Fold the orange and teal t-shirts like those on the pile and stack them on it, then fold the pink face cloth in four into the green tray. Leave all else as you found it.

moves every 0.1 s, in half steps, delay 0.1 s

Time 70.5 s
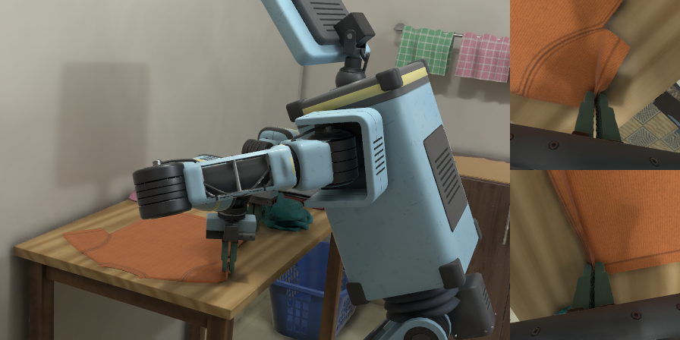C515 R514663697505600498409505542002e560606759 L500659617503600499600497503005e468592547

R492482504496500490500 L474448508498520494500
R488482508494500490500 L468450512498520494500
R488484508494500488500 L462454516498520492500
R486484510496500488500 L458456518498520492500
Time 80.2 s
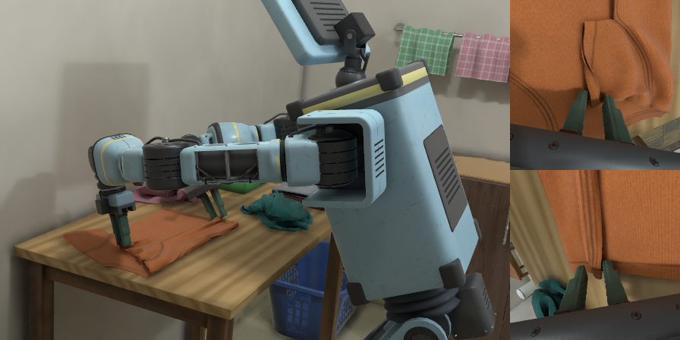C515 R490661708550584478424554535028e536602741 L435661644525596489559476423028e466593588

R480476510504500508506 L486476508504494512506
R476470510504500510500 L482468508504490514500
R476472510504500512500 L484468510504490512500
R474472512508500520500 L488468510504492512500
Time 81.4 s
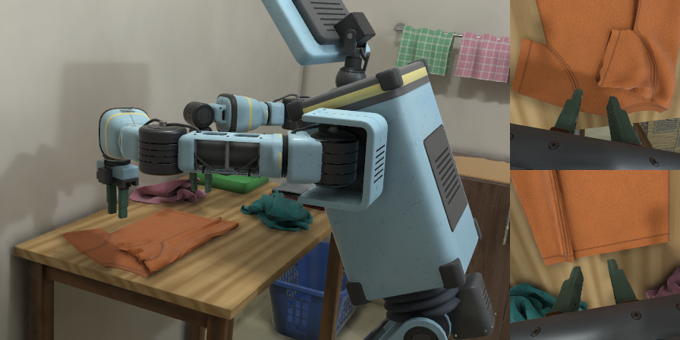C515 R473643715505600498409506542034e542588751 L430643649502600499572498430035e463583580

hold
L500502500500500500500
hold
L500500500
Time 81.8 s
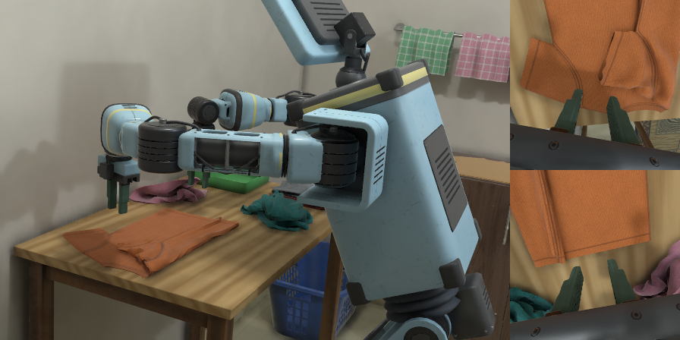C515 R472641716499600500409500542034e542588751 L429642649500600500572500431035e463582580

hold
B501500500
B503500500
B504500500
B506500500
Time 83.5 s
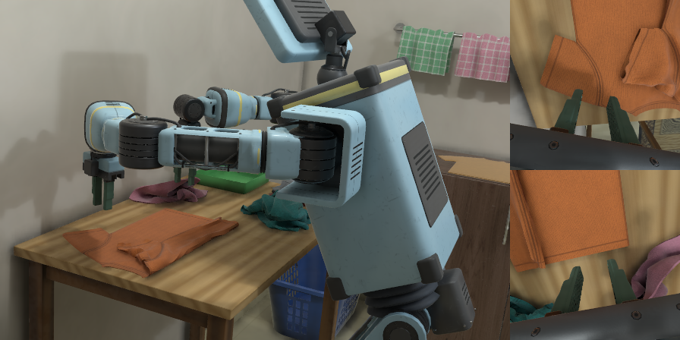C515 R461641721500600500409500542034e530588756 L418642654500600500572500431035e451582585

B509500500
B509500500
B508500500
B507500500
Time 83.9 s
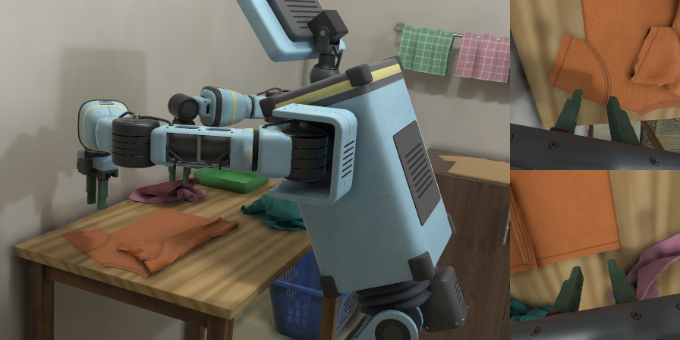C515 R457641722500600500409500542034e527588758 L414642656500600500572500431035e448582586

B506500500
B505500500
B504500500
B503500500
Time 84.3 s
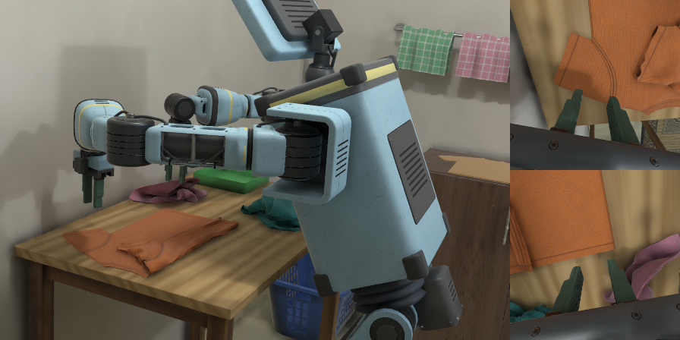C515 R455641723500600500409500542034e524588759 L412642657500600500572500431035e446582587

hold
hold
hold
hold
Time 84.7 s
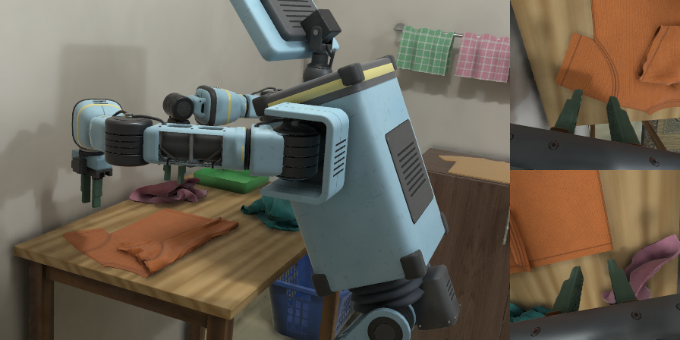C515 R454641723500600500409500542034e524588759 L412642657500600500572500431035e445582587

hold
hold
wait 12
R494518502500500500497 L490520510500506500500
R488538504 L482538520500512500500
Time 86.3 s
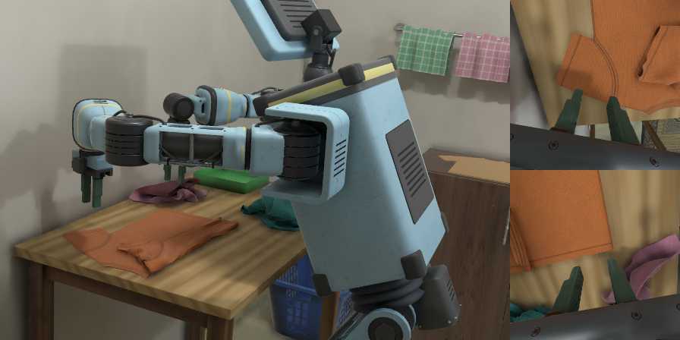C515 R454643724499600500409500542032e524588759 L411643658500600500571500430035e446583589

R486548506 L480548524500514500500
R486544506 L478544524500514500500
R488542504 L478546522500514500500
R488542504502500500497 L478544524500512500500
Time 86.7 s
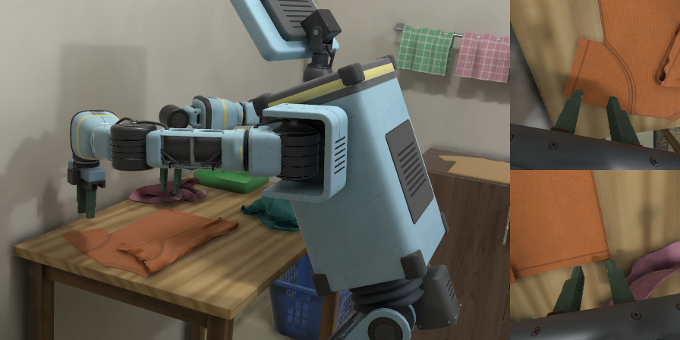C515 R451652725500600500409500542031e522593756 L406653663500600500563500423035e448588598

R486544504 L478546524500512500500
R486542504 L480542522500512502500
R492526504 L488526514500508502500
L496508504
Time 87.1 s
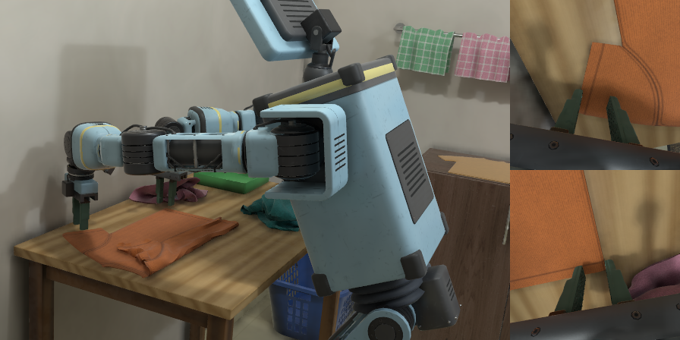C515 R448661725500600500409500542028e520597753 L402661667500600500557500418035e451593609

hold
hold
R500512500 L498510500
R500522500 L500520500
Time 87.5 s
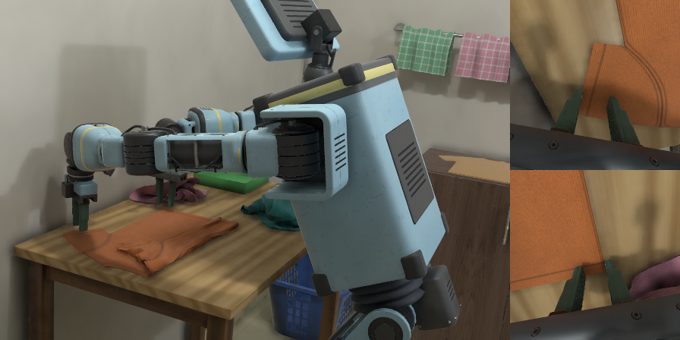C515 R448661725500600500409500542028e521598753 L402662667500600500557500418035e452593609

R500526498 L500526500
R498522498 L500522500
R500516498 L500516500
R502510498500498500497
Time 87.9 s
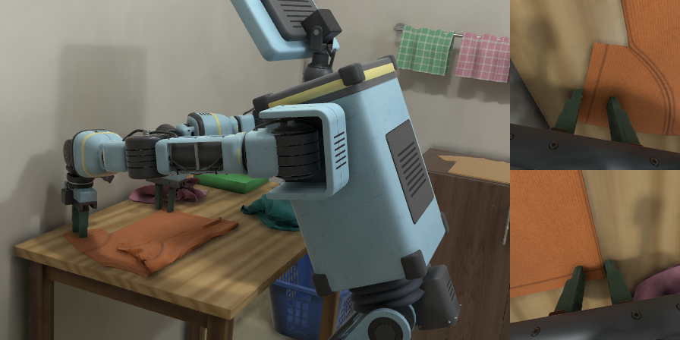C515 R448665725500600500409499542028e520600752 L402666667499600500557500418035e452596611

R500510500500500500490
hold
R498510502500500500509
hold
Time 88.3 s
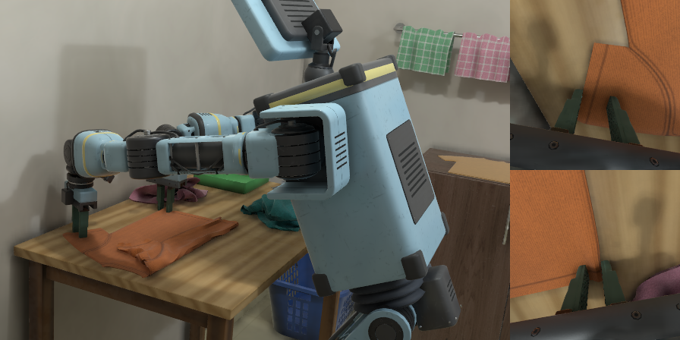C515 R448665725500600500409500541024e520600752 L402666667499600500557500418035e452596611

R500510500
hold
hold
R502510500500500500497 L502506498500500498492
R504510500500500500494
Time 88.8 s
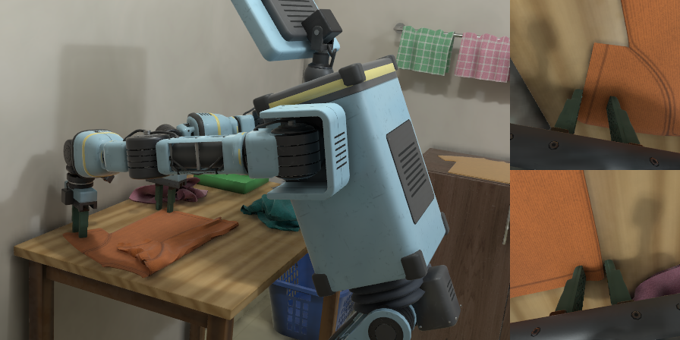C515 R448665725500600500409500541025e520600752 L402666667500600500557500418032e452596610

R504510498 L504506496
R502510500500502500494e500496502 L504506496500500500490
R504510500 L502506496500500500490
R502510500500500500497 L502506496500500500497
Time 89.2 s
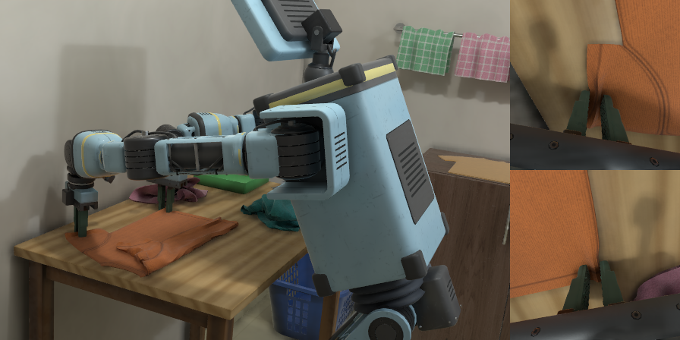C515 R449665725500600500409500542015e520599753 L403666667499600501557501418017e452596608

R504510500 L502506496
R502510500500500500497 L502506496498500498496
R504510500 L502506494
R502510500500500500497 L502506494500500500497
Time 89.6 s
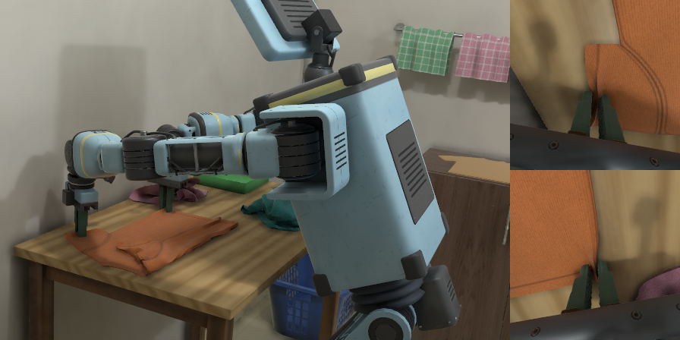C515 R449665725500600500409500542010e521599753 L403666666500600500557500418011e451596607

R504510500 L502506494
R502510500500500500503 L502506496
R502510500
hold
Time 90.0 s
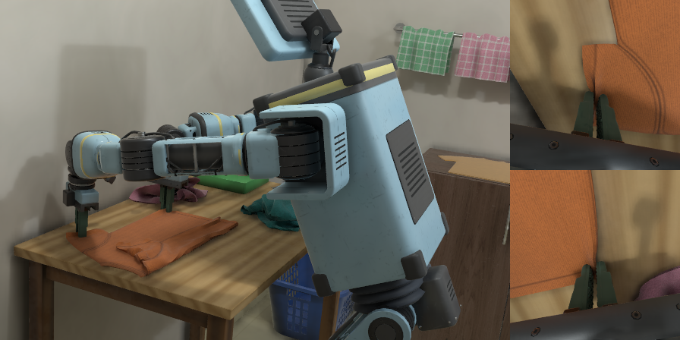C515 R449665724500600500409500541007e521599753 L403666665499600501557501418007e450595605

R504510500500500500495 L502506498498500498495
hold
hold
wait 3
R502504500502500502500 L502492496502492502500
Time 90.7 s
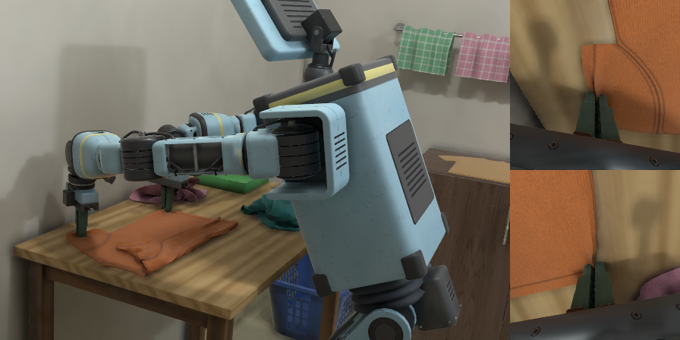C515 R450665724499600500409499541003e521599754 L404666665500600500557500418004e451595606

R504498500504500506500 L504476494502484506500
R508492500504500508500 L508464490504480508500
R510486498504500510500 L514462490504480508500
R512484496504500510500 L518466488504480506500
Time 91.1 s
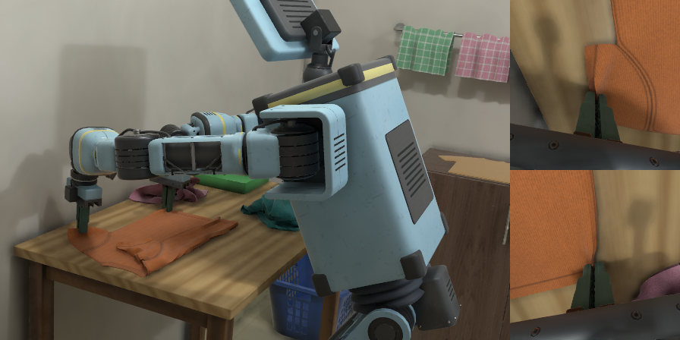C515 R451664724495600503409494541003e524598756 L405661664495600502566505425004e447592596

R514484496502500508500 L524468486504480506500
R516486496502500508500 L528468482506480506500
R518486494504500510500 L534470480506480506500
R520486492504500510500 L536472480506480506500
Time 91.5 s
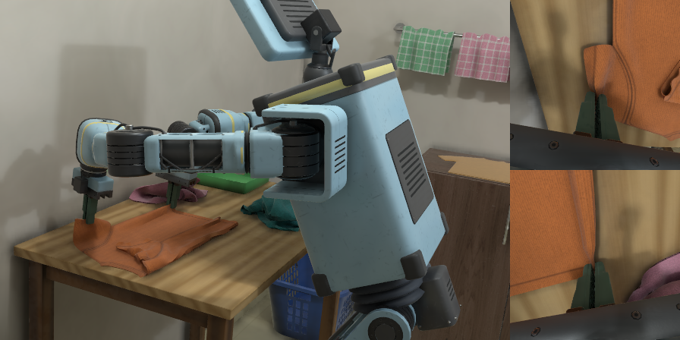C515 R454660723488599505410487541003e528597760 L410654660489599505576511436004e446588585

R522488490504500508500 L540476480506480506500
R524490490504500508500 L542478478506480506500
R524492490504500508500 L546480476506480506500
R524492490504500508500 L548486476506480506500
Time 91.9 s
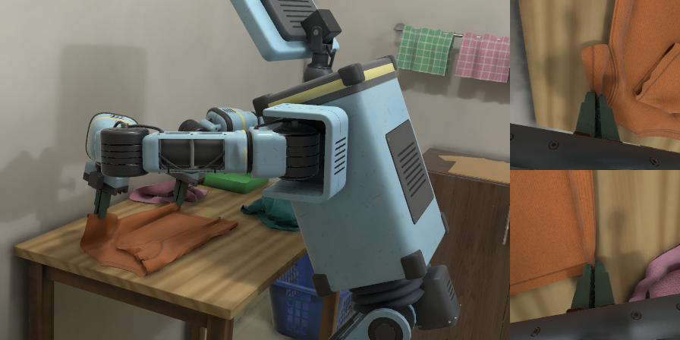C515 R459658721481598508411479541003e532596764 L419648655484598508584518448004e446585575

R526494488504500510500 L548490476506480506500
R526496488504500510500 L548494476506480504500e504492466
R526498488504500508500 L550496478506482504500
R526498488504500508500 L550500480508482506500
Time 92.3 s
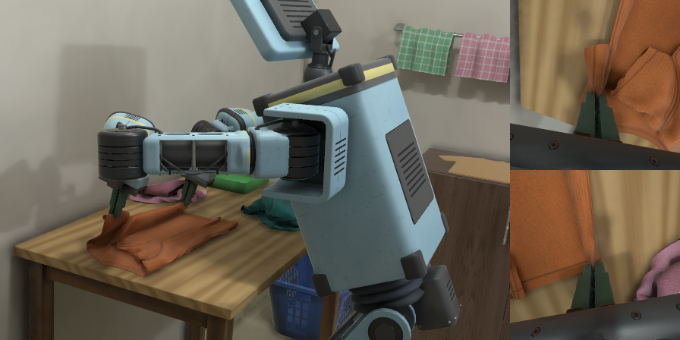C515 R464656719474596511413472540003e536596766 L430646650478597510589524462004e446584567

R526500488504500508500e512498508 L548506480508480504500
R524502488504500508500 L546510480508480504500
R520504490504500510500 L544512482508480504500
R520506490504500508500 L540516484508480506500
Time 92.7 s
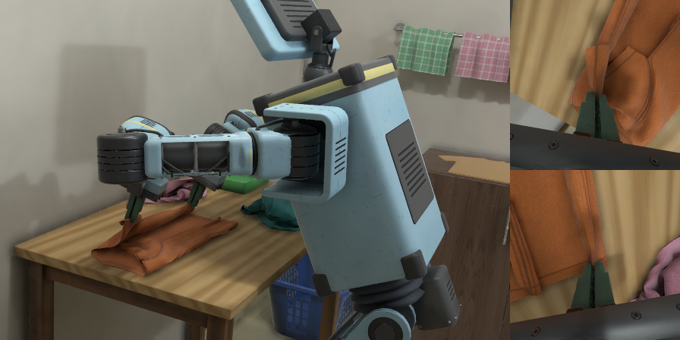C515 R470657717468594514415465539003e539597767 L441647646473596512593529477004e448586562

R518506490504500508500 L536520486508482506500
R516508490504500510500 L532524488510482504500
R514510492504500510500 L528524490510480504500
R512512494504500508500 L524528492510480504500
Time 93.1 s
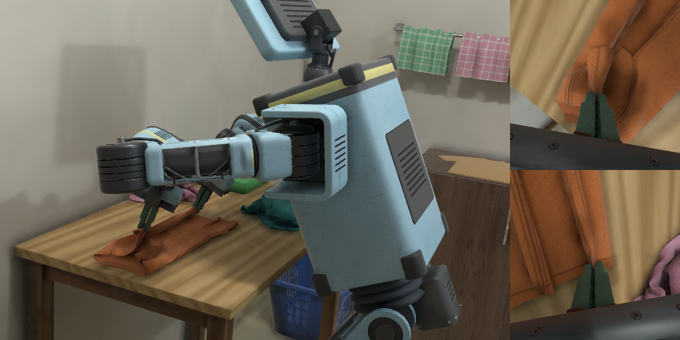C515 R473658715461591517418458538003e541599768 L448652643468594514594533492004e449591560

R508512494504500508500 L520530496510482504500
R504512496504500510500 L512532498510482506500e504522502
R504512496504500510500 L508532500510484506500
R502508498 L504520502506490502500
